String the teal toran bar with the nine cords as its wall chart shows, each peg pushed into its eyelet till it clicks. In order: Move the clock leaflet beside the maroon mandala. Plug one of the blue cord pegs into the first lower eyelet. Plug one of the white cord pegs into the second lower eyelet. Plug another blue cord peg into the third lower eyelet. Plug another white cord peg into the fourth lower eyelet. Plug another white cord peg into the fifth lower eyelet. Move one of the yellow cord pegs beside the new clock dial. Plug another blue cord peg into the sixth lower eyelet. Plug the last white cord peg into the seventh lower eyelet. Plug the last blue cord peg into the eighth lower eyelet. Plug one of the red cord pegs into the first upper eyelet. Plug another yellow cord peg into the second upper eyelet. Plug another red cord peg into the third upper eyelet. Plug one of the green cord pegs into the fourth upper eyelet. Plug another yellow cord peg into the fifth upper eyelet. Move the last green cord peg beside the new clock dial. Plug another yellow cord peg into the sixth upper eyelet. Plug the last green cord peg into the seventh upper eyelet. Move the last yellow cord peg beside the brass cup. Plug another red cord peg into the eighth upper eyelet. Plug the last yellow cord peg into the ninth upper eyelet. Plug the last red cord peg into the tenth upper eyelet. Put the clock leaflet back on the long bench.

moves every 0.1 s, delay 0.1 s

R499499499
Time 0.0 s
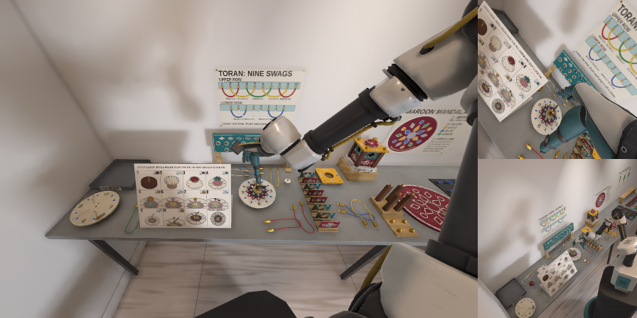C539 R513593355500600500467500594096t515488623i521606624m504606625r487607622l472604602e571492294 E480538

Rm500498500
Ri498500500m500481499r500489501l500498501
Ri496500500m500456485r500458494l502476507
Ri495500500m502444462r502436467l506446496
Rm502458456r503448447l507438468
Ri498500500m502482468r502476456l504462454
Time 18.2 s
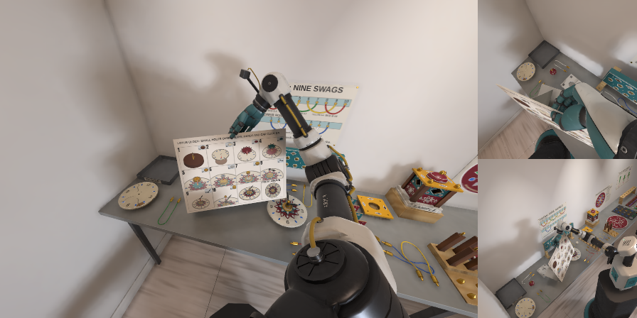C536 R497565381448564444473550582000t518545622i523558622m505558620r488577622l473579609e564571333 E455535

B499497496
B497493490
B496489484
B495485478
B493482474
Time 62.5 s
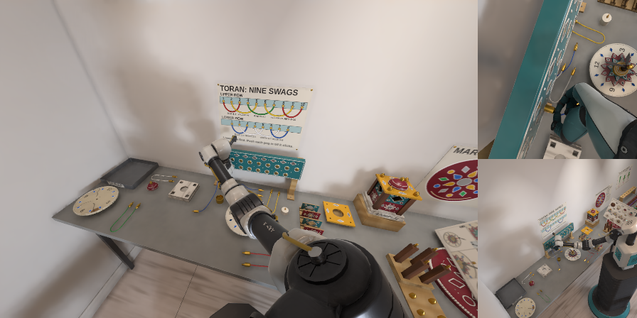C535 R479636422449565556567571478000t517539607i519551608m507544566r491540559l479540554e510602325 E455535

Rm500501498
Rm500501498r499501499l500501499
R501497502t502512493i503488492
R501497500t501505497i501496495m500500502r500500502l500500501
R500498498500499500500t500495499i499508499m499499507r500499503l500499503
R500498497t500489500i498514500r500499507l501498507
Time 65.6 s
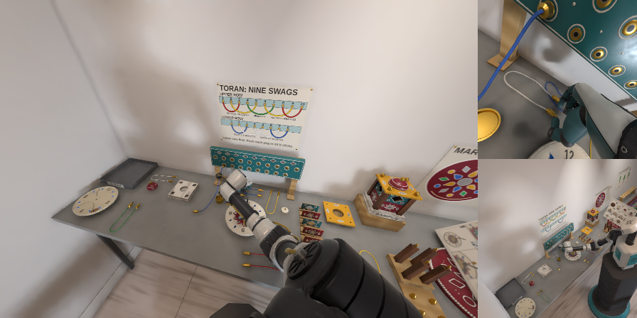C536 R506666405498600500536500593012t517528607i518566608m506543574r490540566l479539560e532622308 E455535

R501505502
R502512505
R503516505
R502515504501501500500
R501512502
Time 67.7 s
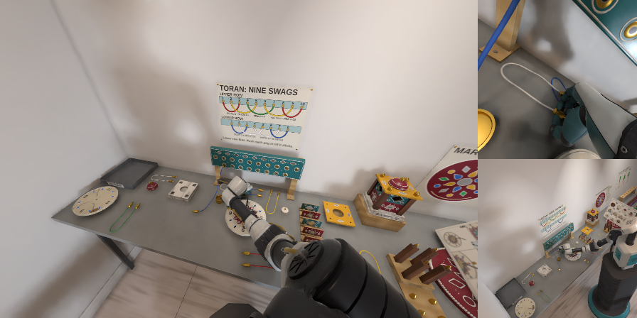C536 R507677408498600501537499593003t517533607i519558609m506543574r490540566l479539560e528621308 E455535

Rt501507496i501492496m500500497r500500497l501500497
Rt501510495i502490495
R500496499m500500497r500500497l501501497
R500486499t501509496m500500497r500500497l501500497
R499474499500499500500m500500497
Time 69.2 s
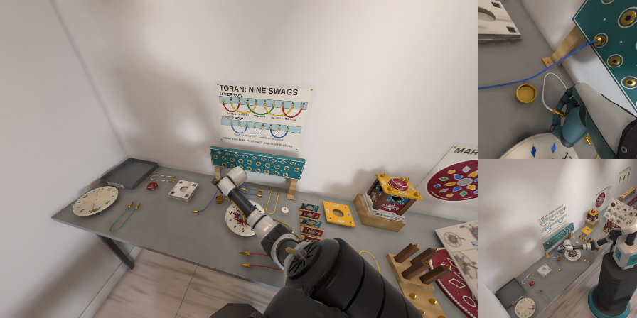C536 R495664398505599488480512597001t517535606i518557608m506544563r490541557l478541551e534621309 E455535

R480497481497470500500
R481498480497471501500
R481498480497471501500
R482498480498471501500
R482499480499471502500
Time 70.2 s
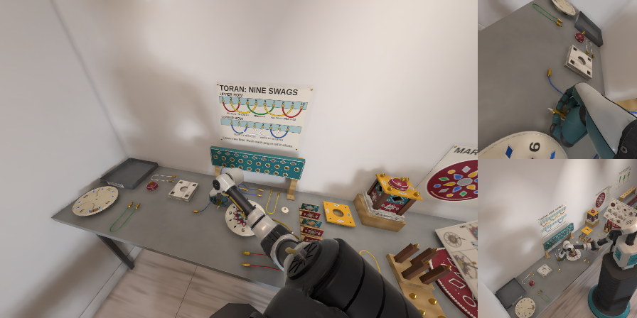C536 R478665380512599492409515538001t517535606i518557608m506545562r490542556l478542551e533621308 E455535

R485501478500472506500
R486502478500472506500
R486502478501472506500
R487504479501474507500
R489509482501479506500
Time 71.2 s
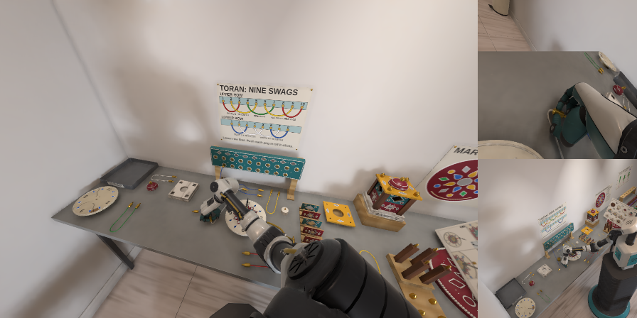C536 R467676367500600498403500475001t517535606i518557608m506545562r490542556l478542551e528622307 E455535

hold
hold
Rt501507497i502493497r500501500
Rt500502499i500497499
Rt500499500i500501500r500499500
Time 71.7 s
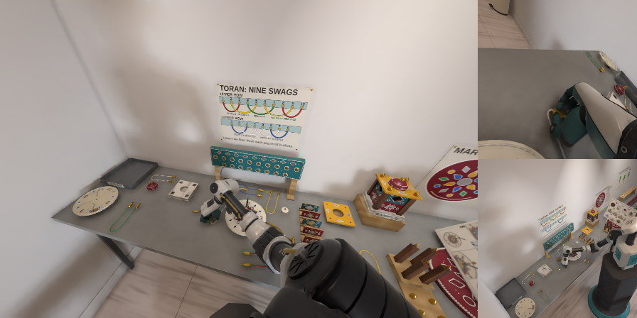C536 R467677367500600499403500475001t517535606i519557608m506545562r490542556l478542551e527622307 E455535

Rt500497501i499503500r500499500
Rt500495500i499505499
Rt500493500i499508500m500499505r500499504l500499503
Rt500495501m500498507
Rt500498500i500503500m500499508r500499507l501498506
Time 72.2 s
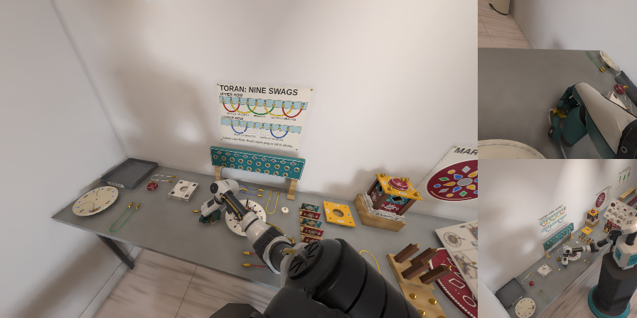C536 R468677367501600499403500475011t517528606i518564608m506545565r490541558l478541552e527622307 E455535

R500496499t500501500m500500506l500499503
R500486499m500500505r500500504
R499474500500502500500r500500502l500500502
R496465504500507499500r500500502
R491461508500514499500
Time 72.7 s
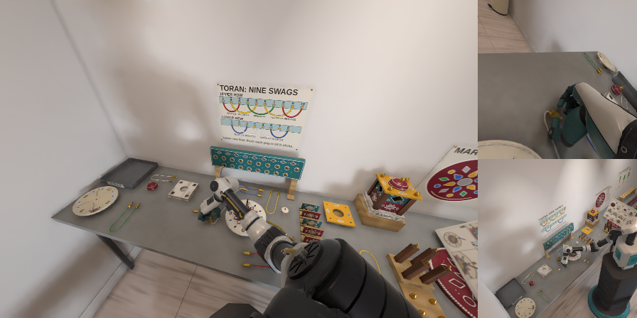C536 R467671367501600499403500477011t517528606i518566608m506543574r490540565l478540557e528622307 E455535

R484460515500523499500l500500502
R479459520499531500500
R477459523498536502500
R477459523498538503500l501499501
R480460522499537504500
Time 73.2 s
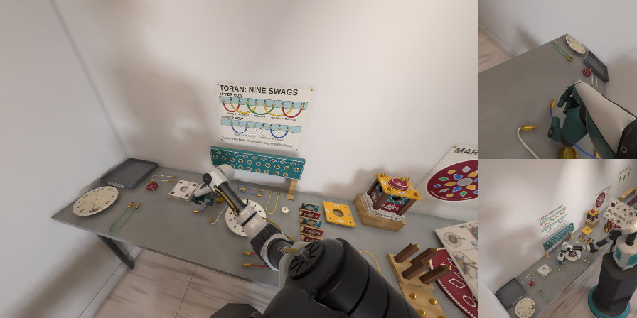C536 R459653376499600497402500521011t517528606i518566608m506543574r490540566l478540559e525621309 E455535

R481462520499534505500
R486469515500528506500
R490477511500520505500
R495487505500511503500
hold
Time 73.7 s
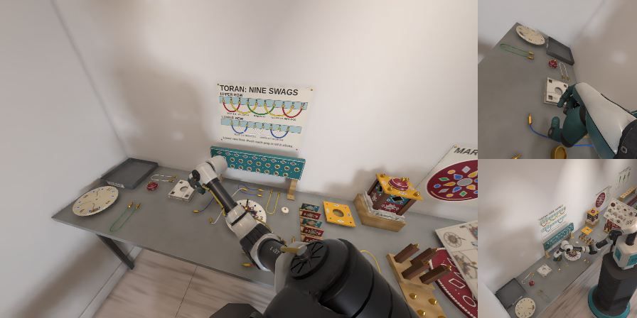C536 R452639384490599497422494562011t517528606i518566608m506543574r490540566l479539560e517620309 E455535

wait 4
R500499498
hold
hold
hold
B500501500
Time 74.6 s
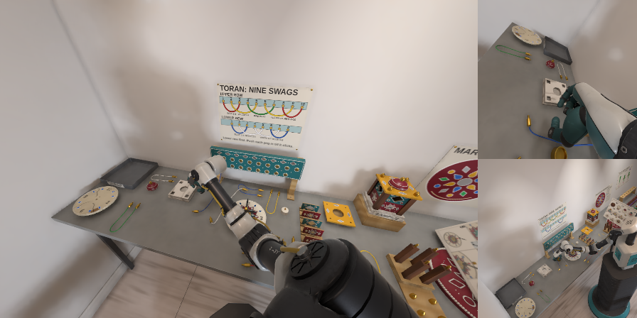C536 R452639385489599497423493563011t517528606i518566608m506543574r490540566l479539560e516620308 E455535

B504507501
B510519501
R497499498 B517533501
B522544502
B526551502
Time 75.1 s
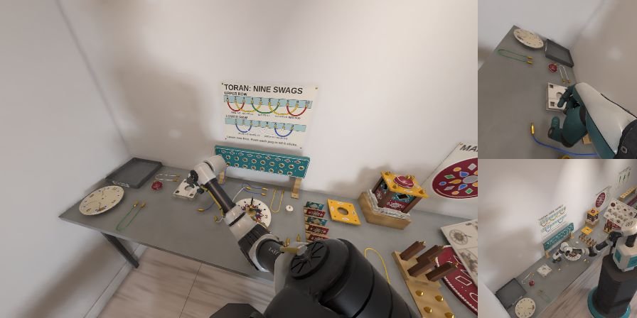C536 R450639384489599497423493563011t517528606i518566608m506543574r490540566l479539560e515620308 E455535

B528553502
B527552502
B524546502
B519537502
B512524501
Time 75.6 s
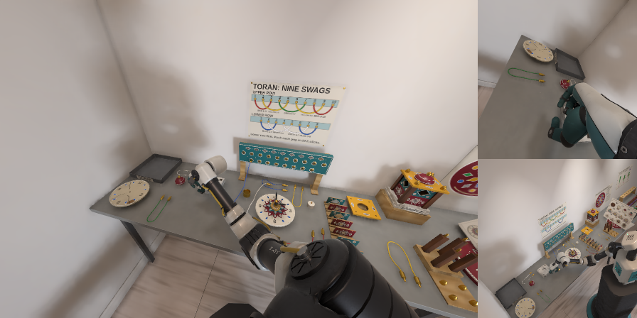C535 R453639385490599497423494563011t517528606i518566608m506543574r490540566l479539560e521620310 E455535

B505511501
hold
hold
hold
hold
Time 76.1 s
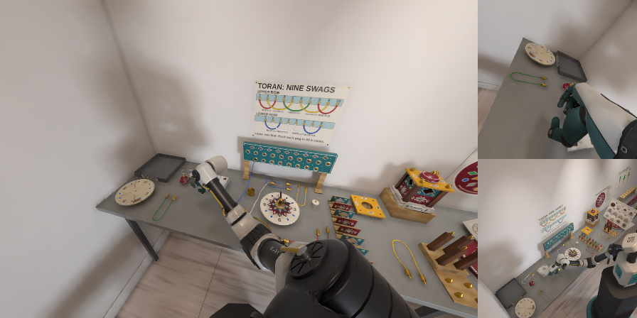C536 R452639385489599497423493563011t517528606i518566608m506543574r490540566l479539560e517620308 E455535

hold
hold
hold
hold
hold
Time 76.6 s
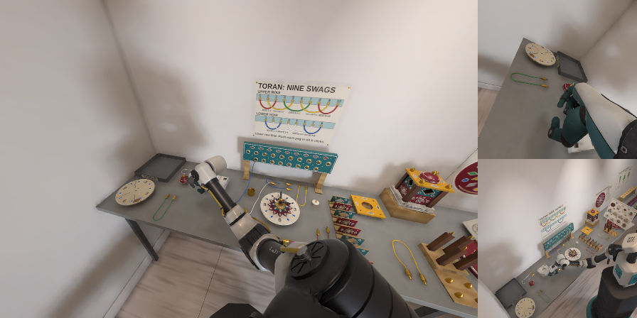C536 R452639385489599497423493563011t517528606i518566608m506543574r490540566l479539560e517620309 E455535

hold
hold
R505501498499507500500
R513504498498515500500
R522509498496525501500
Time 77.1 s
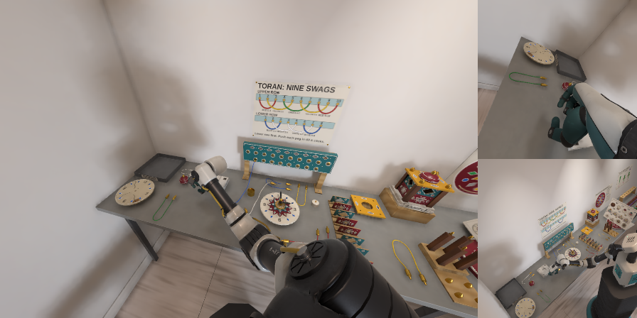C536 R453640385489599497426494567011t517528606i518566608m506543574r490540566l479539560e517620308 E455535

R528511498495531501500
R532514497495536502500
R534514497496538503500
R534515496497539504500
R535515496498540505500
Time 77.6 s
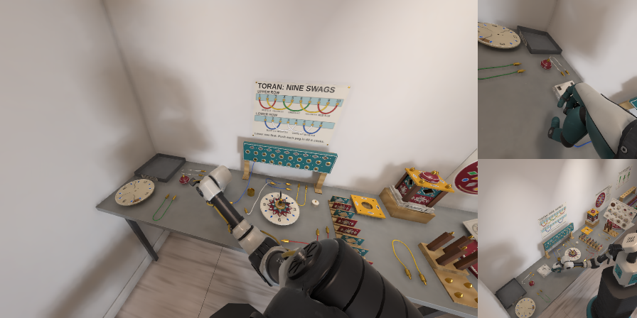C536 R467646384483599497471498596011t517528606i518566608m506543574r490540566l479539560e524626300 E455535

R535515494499540505500
R535515494500539506500
R535515493501538506500
R536516492502539507500
R535516492504539507500
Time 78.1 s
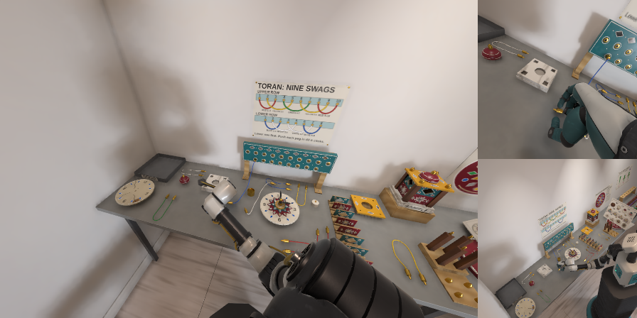C536 R483654382475596510534499594011t517528606i518566608m506543574r490540566l479539560e530631291 E455535

R535516491505539507500
R535515491506538506500
R535516490507538506500
R532515490509536506500
R530514490510533506500
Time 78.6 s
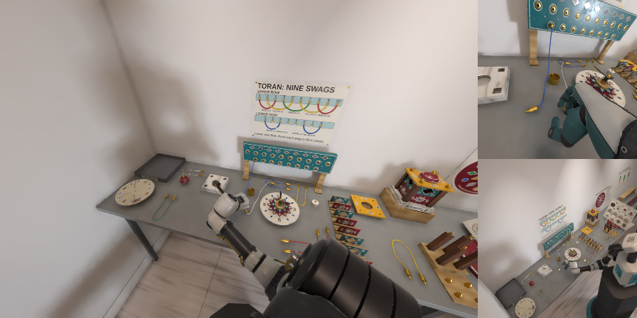C535 R500661379478591534583499555011t517528606i518566608m506543574r490540566l479539560e534633283 E455535

R524511492508527505500
R518508494506520503500
R509503496504511501500
hold
hold
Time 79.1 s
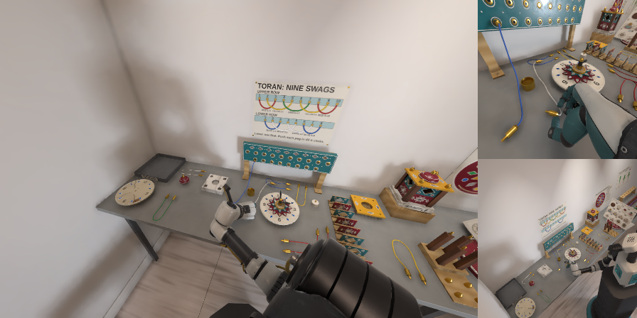C535 R510666377488585551597500524011t517528606i518566608m506543574r490540566l479539560e535634280 E455535

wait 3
R499499500
hold
R499499500
hold
hold
R503505502500498500500
R507512504499495501500
R508517505499494500500
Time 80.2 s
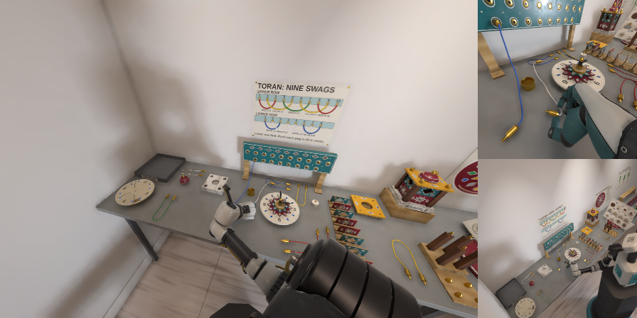C535 R510666377488585550597500525011t517528606i518566608m506543574r490540566l479539560e535634280 E455535

R506515505500495500500
R503513504500497500500
R502511503
R500509502500499500500
R499507502
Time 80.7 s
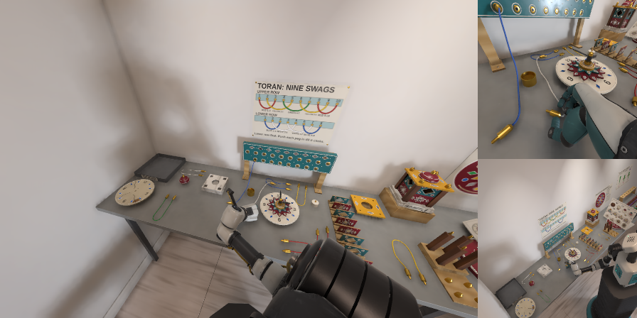C535 R512674379484586548595500531011t517528606i518566608m506543574r490540566l479539560e539634280 E455535

R499505501
R499504500
hold
hold
hold
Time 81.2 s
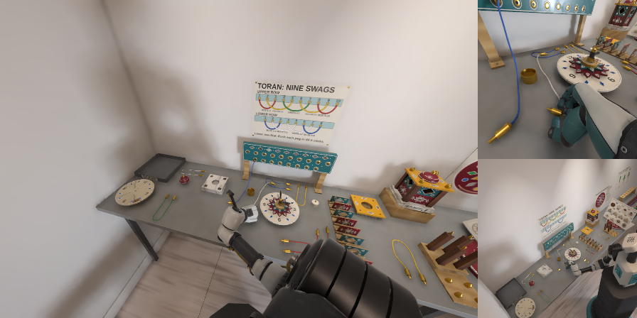C535 R512677380484586549595500532011t517529606i518566607m506543574r490540566l479539560e538634281 E455535

Rt500504500i500495500
hold
Rt500504500
Ri500495500
Rt500502500
Rt500498500i501495500
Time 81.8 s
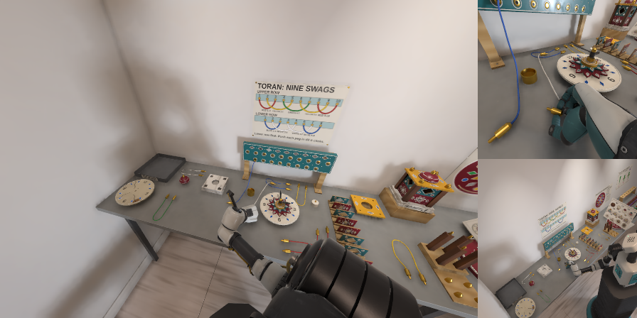C535 R512677380484586549595500532005t518533606i518561608m506543574r490540566l479539560e538634281 E455535

R499500500i500499500
Rt500502499i500497499l500500499
Rt501507498i501494497m500500497r500500497l500500497
Rt501510496i502492495l501500497
R499496499t501509496i502491496m500500497r500500497
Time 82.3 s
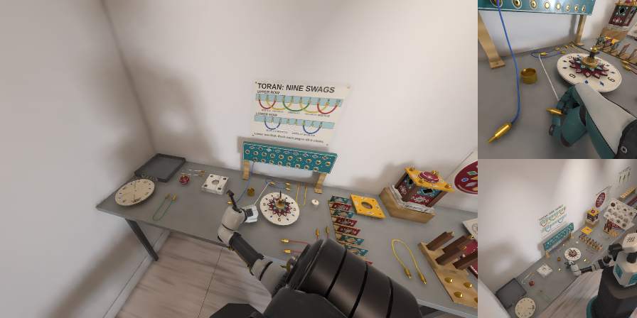C535 R512677380484586549595500532002t518533606i518558607m506543573r490540565l479539559e538634281 E455535

R500490498m500500497r500500497l501501497
R501484498t501507497i501493497m500500497
R502480499501501500500t500504499i500495498m500500497r500500497
R504478503502502501500t500503499i500496498m500500497r500500497l500500498
R506476508503503502500m500500497l500500498
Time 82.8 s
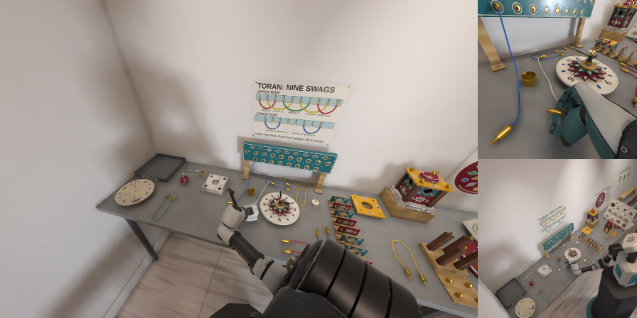C536 R513673380484586549595500531001t518534606i519557608m506544568r490540561l479540555e540633281 E455535

R507471512504503502500m500500497r500501498
R508464513504504502500m500501498l500501499
R510457515504504503500
R511454516504505503500m500501499r499501499
R511452519505505504500
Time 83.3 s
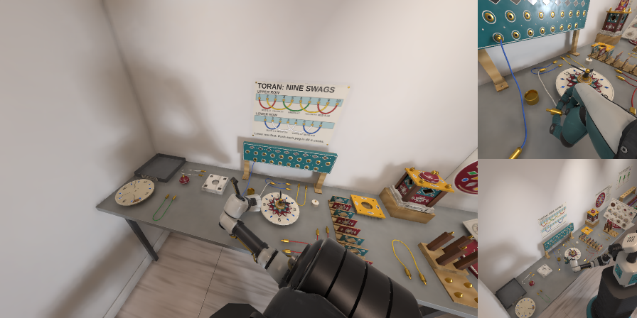C536 R517658385484582554597502526002t517534606i519558608m506544564r491541558l479540552e545631287 E455535

R512450523506506504500
R514447527507507505500
R515444529508507505500
R516442529508507505500
R516441529508507505500
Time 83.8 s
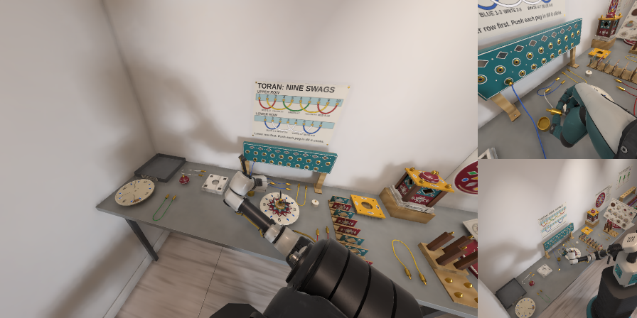C536 R523635397484575564598507517002t517534606i519558608m506545564r490542557l479541552e552622301 E455535

R517441528508507506500
R517440527508507507500
R517441525508507507500
R517443523507506507500
R516448519506505507500
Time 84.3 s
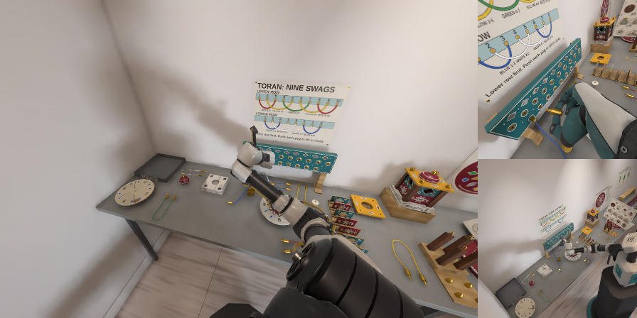C536 R532607411484564575599516507002t517534606i519558608m506545564r490542557l479541552e558607316 E455535

R515451515506504506500
R511457511505503506500
R508461508503501506500
R502466503501499507500
R496471499499497507500t501505498r500501499l500501499
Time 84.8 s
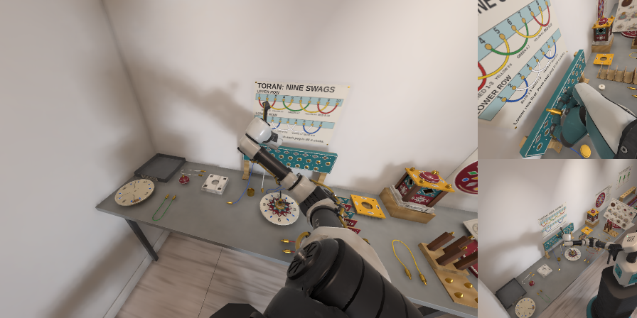C536 R538586418483556581597526503002t517534606i519558608m506545564r490542557l479541552e563594324 E455535

R488478493496494507500i501494497m500500499
R481485489494491507500i501495498
R474492485492489507500t500503498i500496498
R469499482491487506500t501504498i501495498
R463504477489484506500i500496498r500501499
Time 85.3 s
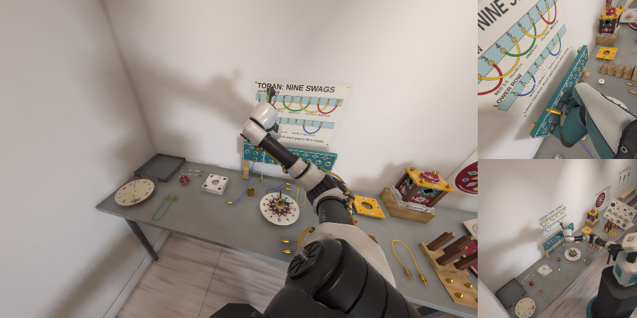C536 R532577415468558575592537510002t517534606i519558608m506545563r490542556l478542551e567585327 E455535

R459507472488482506500i501495497
R456510466486480506500t500505498i501494497
R453513462485478506500t500506497i501493496
R453515460484478506500t500507497
R454516460485478507500t501508496i502492495
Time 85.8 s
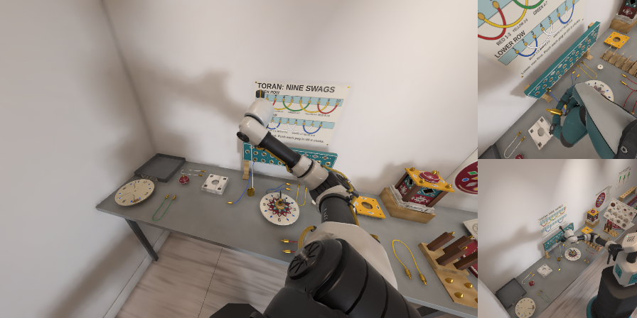C536 R512582401443566549582550527002t517534606i518557608m506545563r490543556l478542551e569582327 E455535

R457515462485480508500t501509496i502491495
R462514465487482507500
R467512468488484507500
R472509472490486506500
R477507476491488506500
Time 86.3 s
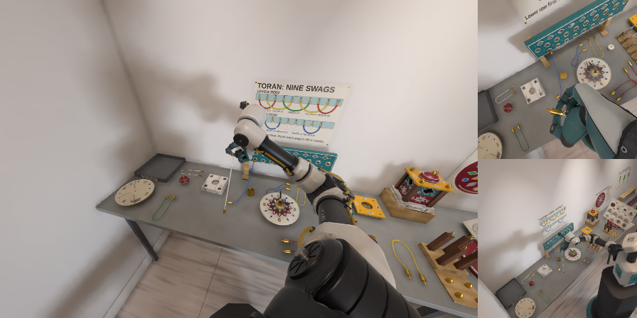C536 R492590383426566514565566538001t517535606i519557608m506545563r490543556l478542551e567585327 E455535

R480506479492490505500
R486509486494494503500
R495515495495499500500
R507518507498505497500
R518518517502510493500
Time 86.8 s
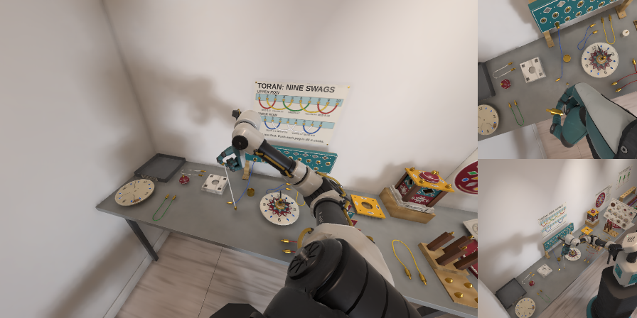C536 R485595374421561497556574537001t517535606i519557608m506545563r490543556l478542551e565588326 E455535

R527513526507514490500
R534510533510519489500t502508497i501492496
R539508539512523489500t502509496i501491495
R543509542513526489500
R544511543513528490500
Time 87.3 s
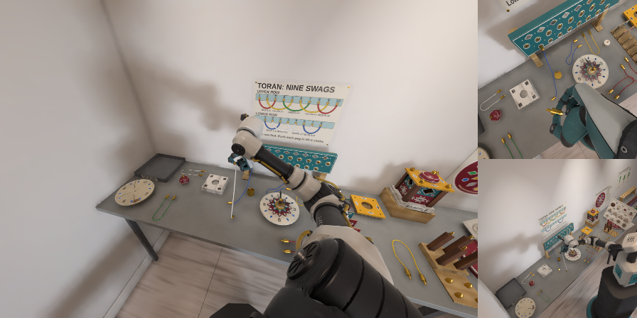C536 R498602388432571521573562528001t517535606i518557608m506545563r490543556l478542551e565592324 E455535

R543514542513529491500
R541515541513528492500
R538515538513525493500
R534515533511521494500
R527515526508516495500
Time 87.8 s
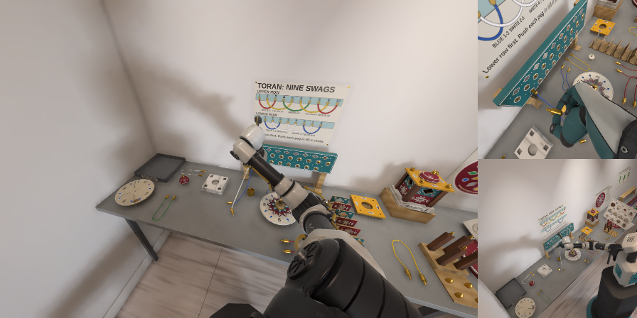C536 R520609409460570559588548503001t518535606i518557608m506545563r490543556l478542551e557601322 E455535

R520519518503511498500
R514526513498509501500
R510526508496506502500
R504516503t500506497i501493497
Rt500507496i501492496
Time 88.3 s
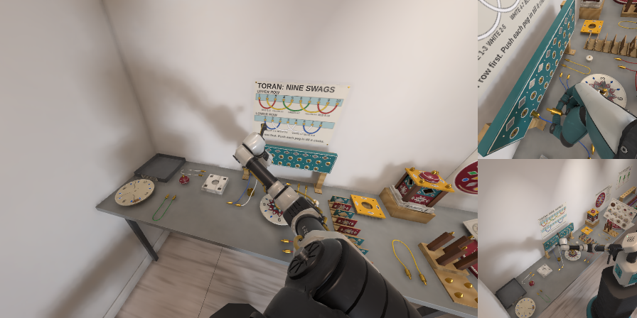C536 R530620419474570567588545487001t518535606i518557608m506545563r490543556l478542551e551605322 E455535

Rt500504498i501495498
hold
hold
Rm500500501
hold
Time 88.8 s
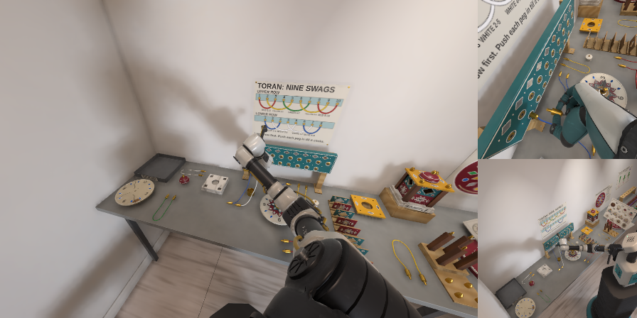C536 R530622419474570566588545487002t517534606i518557608m506545563r490543556l478542551e551605322 E455535

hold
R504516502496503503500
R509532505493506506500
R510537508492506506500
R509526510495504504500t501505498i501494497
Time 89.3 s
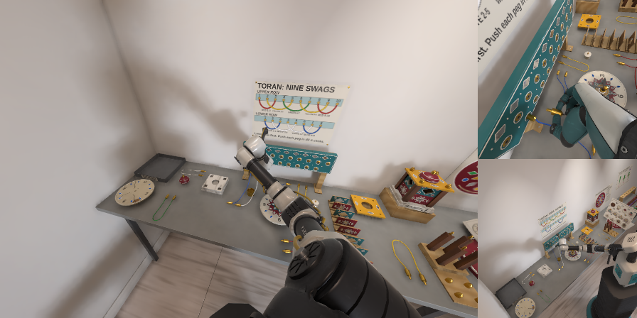C536 R532628420474572564586548482002t517534606i518557608m506545564r490543556l478542551e549605322 E455535

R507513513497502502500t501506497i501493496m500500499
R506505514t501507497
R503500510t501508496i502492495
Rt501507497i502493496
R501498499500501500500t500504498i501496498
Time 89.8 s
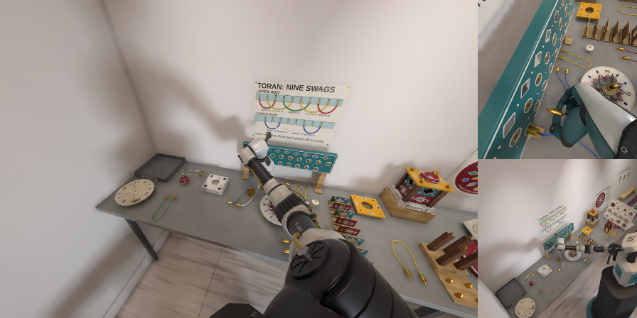C536 R535636426473574561583550476001t517534606i518557608m506545563r490543556l478542551e544603325 E455535

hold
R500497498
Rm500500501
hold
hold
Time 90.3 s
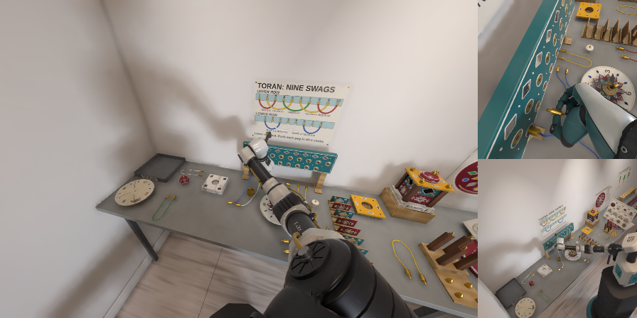C536 R535636426473574561583550475002t517534606i519557608m506545563r490543556l478542551e543603325 E455535

hold
hold
R501497503500501500500
R502497507499503501500
R502497508499503501500
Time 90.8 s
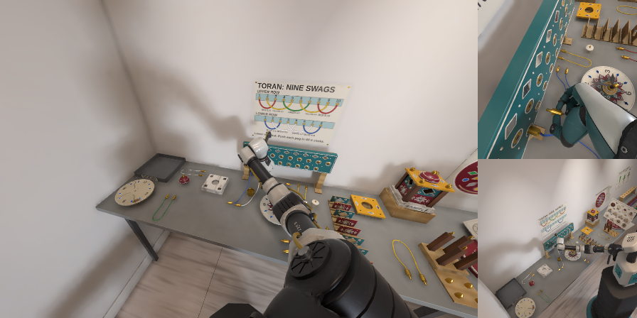C536 R535636427474574561583550475002t517534606i519557608m506545564r490543556l478542551e542603325 E455535

R502497506499503501500
R502497505
R502497504
R502498503
R501498503
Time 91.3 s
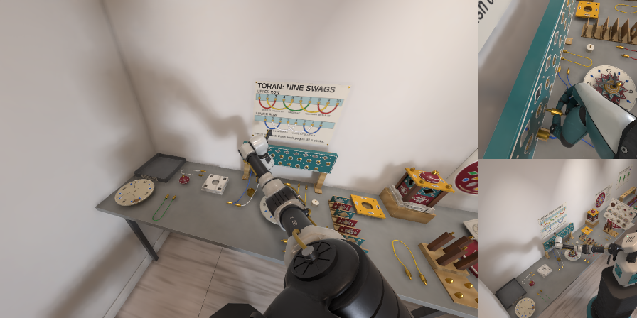C536 R537635431475575561581551471002t517534606i519557608m506545564r490543556l478542551e538599329 E455535

R501498504
R501497504
R502497503t502505498i501494497
Rt502506498i501493497m500500499
Rt502507498i501492496
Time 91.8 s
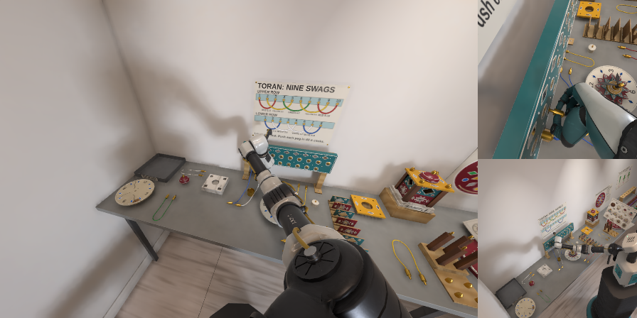C536 R537635433475575561581551471001t516535605i519558608m506545564r490543556l478542551e535597331 E455535

Rt502508497i501491496
Ri502491495
Rt503509496i502490494
hold
R500497498
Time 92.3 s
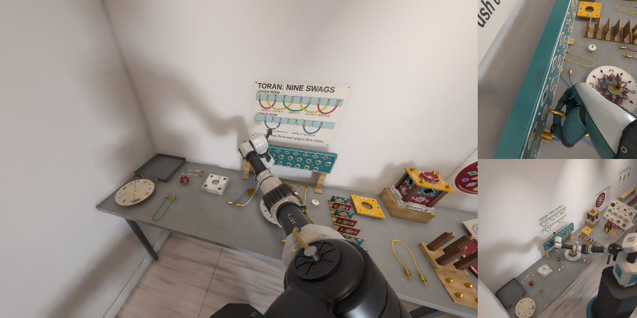C536 R537635433475575561581551471001t516535606i519557608m506545563r490543556l478542551e535597331 E455535

R500497495
R499497492
R498498489t501508497i501492496
R497497490t501505498i501495497
Rt501504499
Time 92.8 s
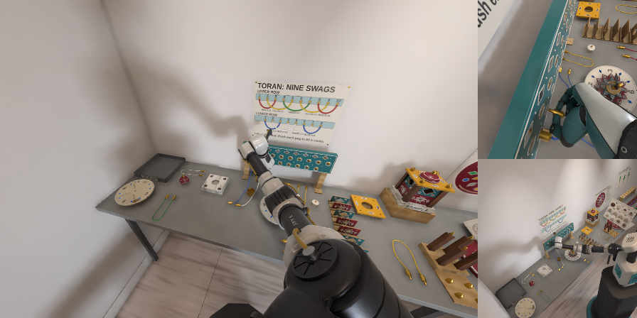C536 R537635431475575561581551471001t518535606i518557608m506545563r490543556l478542551e537599329 E455535

hold
R500498498i501495497m500500501
Rt500504498r500500501
R501498498501499499500
R502500500503494498500
